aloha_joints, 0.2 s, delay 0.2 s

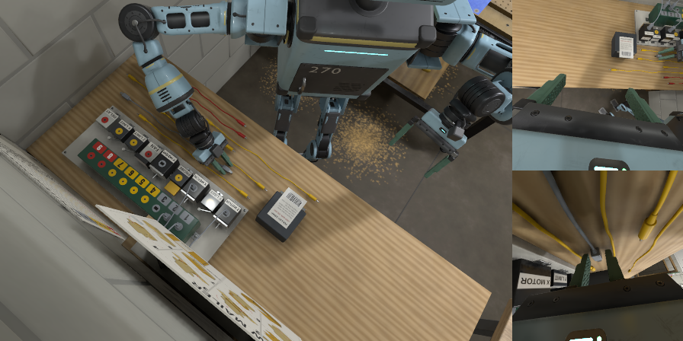R joints 74 91 -103 122 -83 18 139, 328 -341 18, 39 53 -76, -80 59 0, 28. L joints 112 60 -74 135 -89 73 -147, 385 153 331, 42 -42 -81, -72 -70 -1, 110. Torso joints 498. Base. Camera 725 -305 1140, -33 6 -94, -3 100 7
[1.952, 1.044, -1.298, 2.357, -1.556, 1.268, -2.562, 1.00, 1.288, 1.581, -1.804, 2.129, -1.454, 0.313, 2.419, 0.25, 0.498, 0.000, 0.000, 0.000]

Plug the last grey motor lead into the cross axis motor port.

[1.952, 1.042, -1.299, 2.355, -1.556, 1.268, -2.563, 1.00, 1.278, 1.566, -1.808, 2.112, -1.450, 0.303, 2.411, 0.00, 0.497, 0.000, 0.000, 0.000]
